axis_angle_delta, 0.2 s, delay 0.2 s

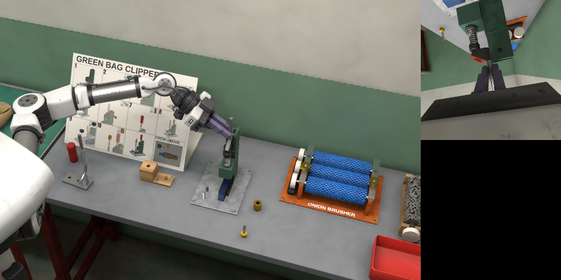R 841 -169 215, 23 -81 -55, 96 27 0, 11. Base. Camera -159 -794 1291, 60 41 -69, 57 -82 1

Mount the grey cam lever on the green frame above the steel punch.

position: 0.0 0.0 -0.1; rotation: 0.62 0.76 -0.17 0.1; gripper: 2.4
